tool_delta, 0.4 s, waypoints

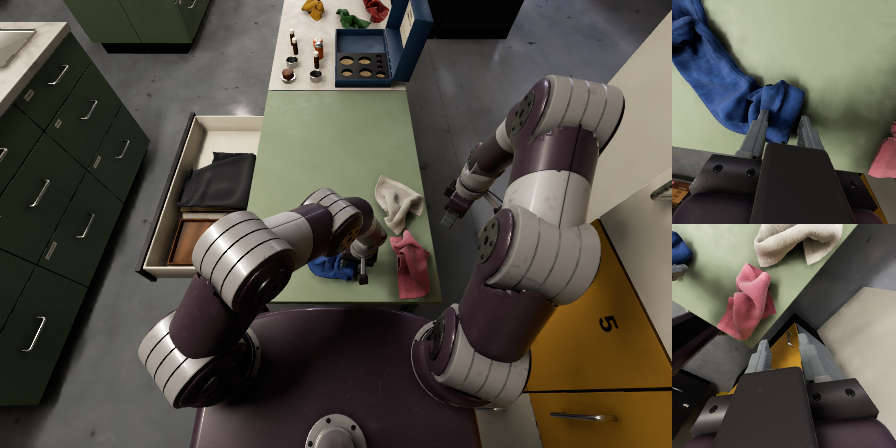R 314 700 424, 0 100 0, 64 0 77, 41. L 49 871 355, -16 99 4, 97 17 -19, 43. Base. Head 0 60. Camera 1029, 0 87 50, 100 0 0

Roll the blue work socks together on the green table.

R500500500 L500502516499500500497 B500500500
